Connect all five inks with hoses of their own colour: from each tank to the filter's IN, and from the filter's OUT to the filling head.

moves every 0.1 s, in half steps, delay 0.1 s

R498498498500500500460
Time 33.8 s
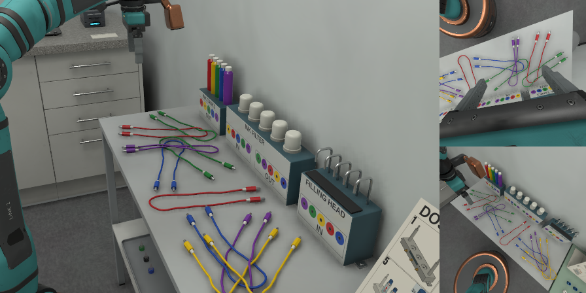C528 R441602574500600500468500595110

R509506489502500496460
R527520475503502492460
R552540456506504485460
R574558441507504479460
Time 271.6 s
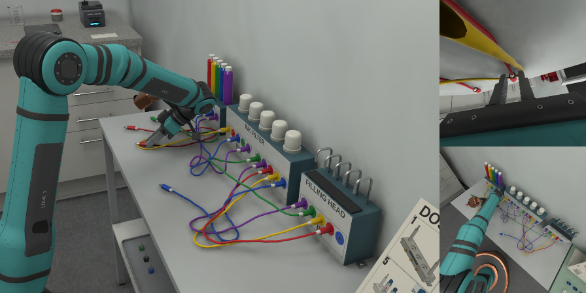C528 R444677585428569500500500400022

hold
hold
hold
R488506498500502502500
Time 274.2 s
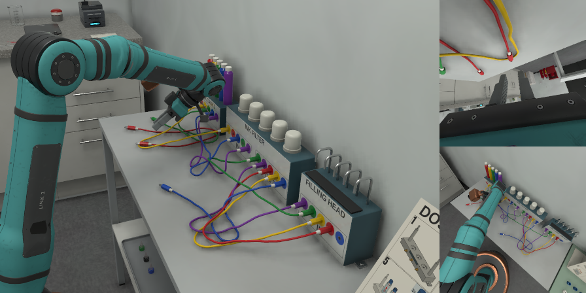C528 R451662585427568500499500400022

R458548501500506500500
R447564501502508500500
R454564500
R466556500
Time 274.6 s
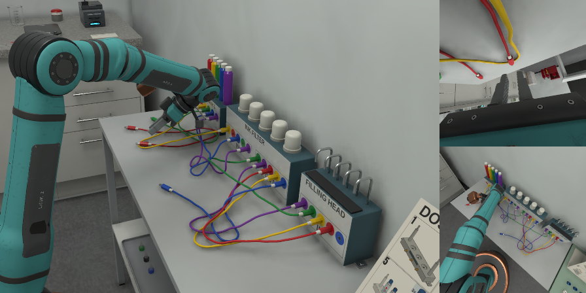C528 R446667585427568502497500400018

R480542499500502500500
R490532499
R494522497
R496516498
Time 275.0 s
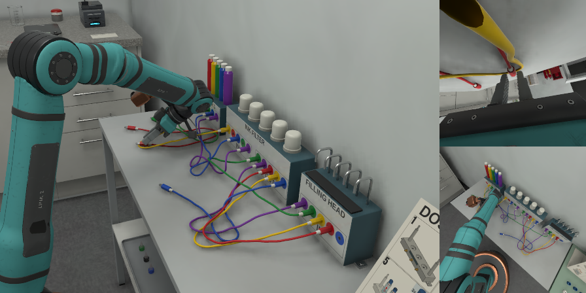C528 R442676586427568503495500400018

hold
hold
R498502498500500498482
hold
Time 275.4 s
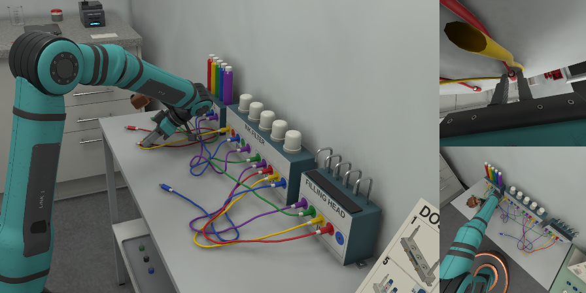C528 R442677585427568503495500400018

hold
hold
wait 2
R502474498500508500500
R506448497500514500500
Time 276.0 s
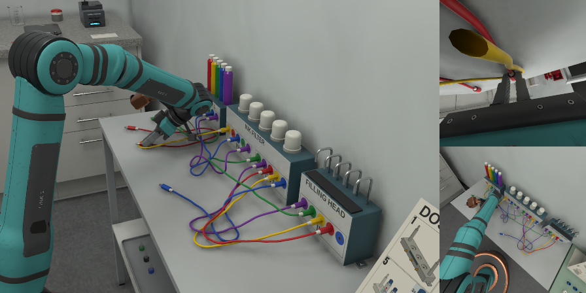C528 R442678585427569504495500400012

R517422492500528500500
R526412489502538500500
R532414488502548500500
R534420490502552500500
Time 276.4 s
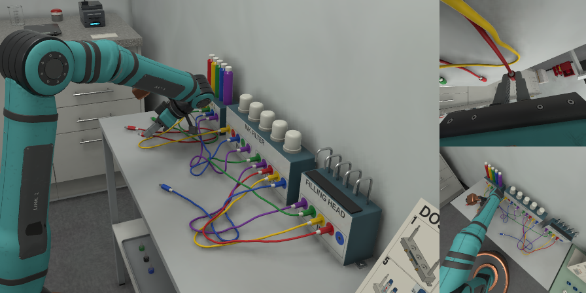C528 R444667585429569514481500402012

R534424490500552500500
R534426490500552500500
R534428488500552500500
R534430488500554498500
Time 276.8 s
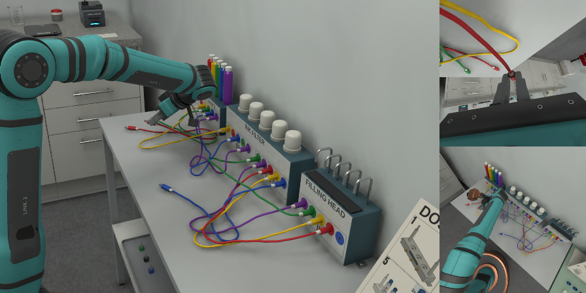C528 R450656584435568533455500411012

R536436488500554498500
R536442488500554498500
R536456488502552500500
R536470488502552500500
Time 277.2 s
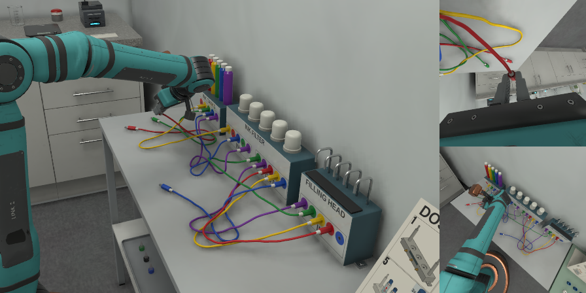C528 R455646582447569550431500427012

R534482488502554500500
R534490488500554498500
R534494488500554498500
R536496488500554498500
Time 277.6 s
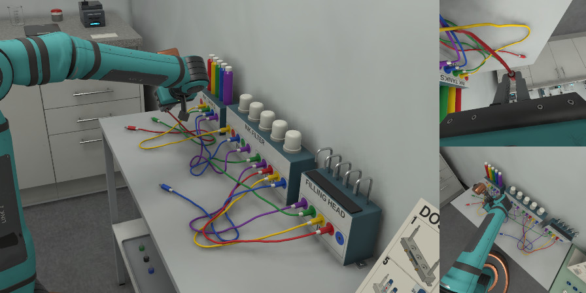C528 R461644581463568563414500449012

R536498488500552500500
R536498488500554500500
R534498488500552498500
R534496488500554498500
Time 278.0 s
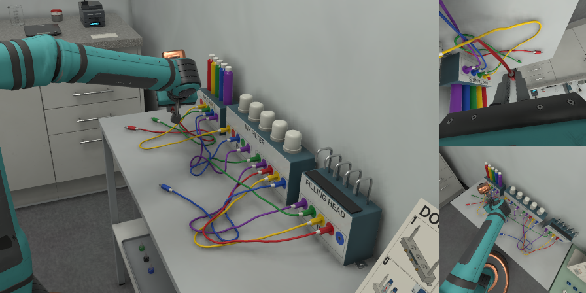C528 R466644579481569570403499475012

R534496488500552498500
R534496488500554500500
R536496490500554500500
R534496490500554500500
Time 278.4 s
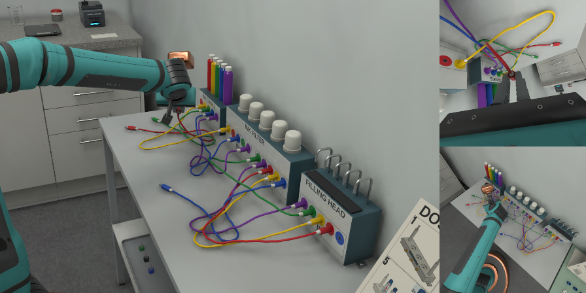C528 R472644578502569573400499503012

R534498490500552498500
R536500488498552498500
R536504488498552498500
R534508490500554498500
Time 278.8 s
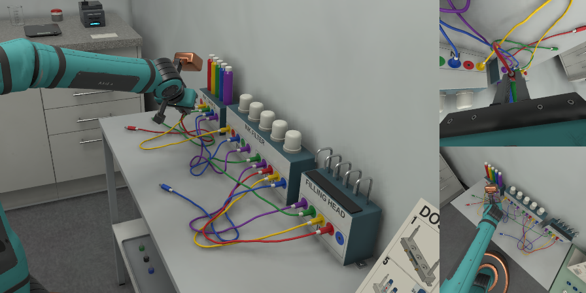C528 R477644577522569569405499531012

R534514488500554500500
R534518490500554500500
R534522490500552500500
R534524490500552498500
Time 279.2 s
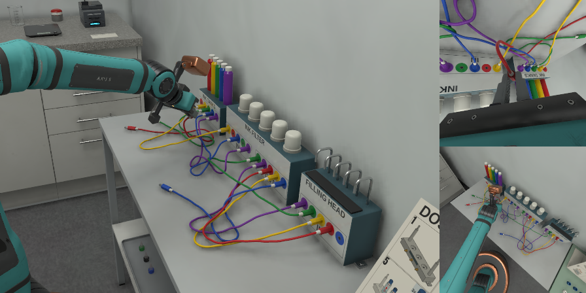C528 R483647575540570560417499556012

R536524490500554498500
R536524490500554498500
R539526491500554498500
R545528494500552498500
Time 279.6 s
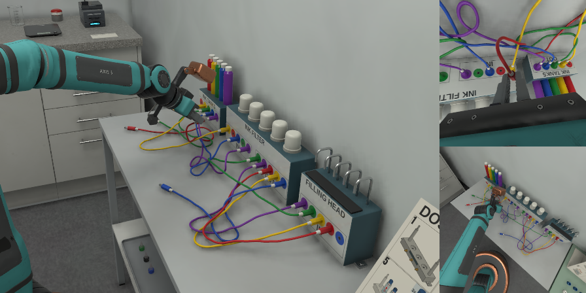C528 R488651574555570546436500577012

R556534501500546500500
R565538510500536500500
R564536516500524500500
R554528517500514498500
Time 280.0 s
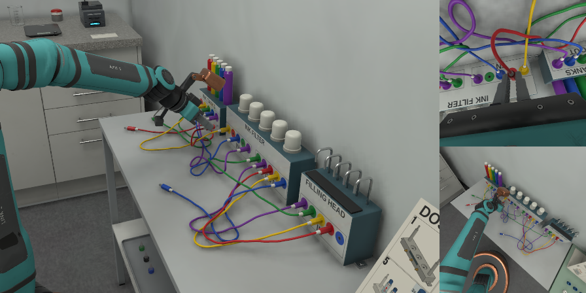C528 R497657575564570532456500590012

R537518511
hold
hold
hold
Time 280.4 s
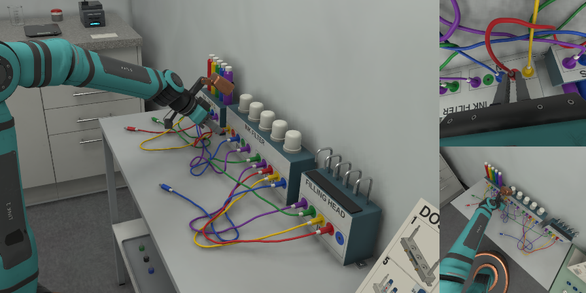C528 R503660577566569529460500591012

hold
R504510501504500502500
R512524504508500503500
R517526506511500506500
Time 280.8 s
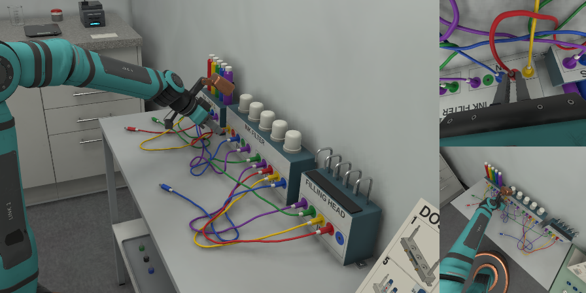C528 R503661577566569530460499591012

R521520507513500506500
R521510507515500506500
R521504507513500506500
R523500507510500503500
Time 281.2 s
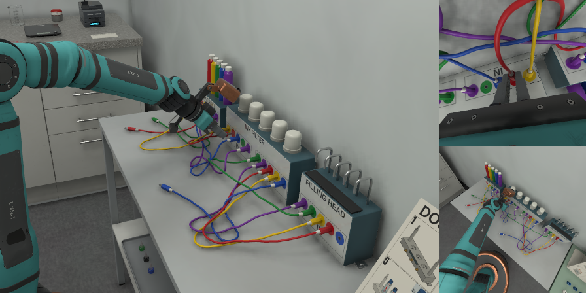C528 R507664578564569534460492591012

R523498509
R525498509502500498500
R527498512499500494500
R527498512495500491500
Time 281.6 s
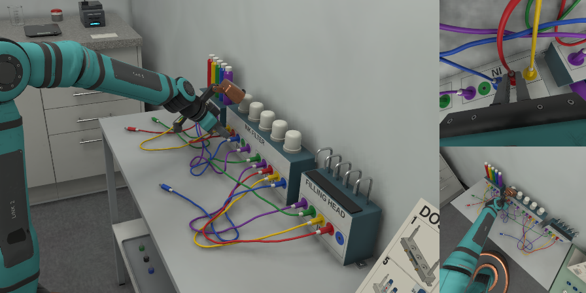C528 R509665579562569536460489591012

R525498511493500489500
R525500511491500489500
R525500511491500489500
R523500511493500489500
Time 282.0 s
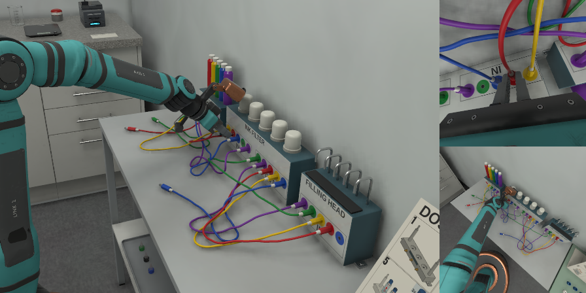C528 R510665580564569532460494592012

R519500509493498491500
hold
hold
hold
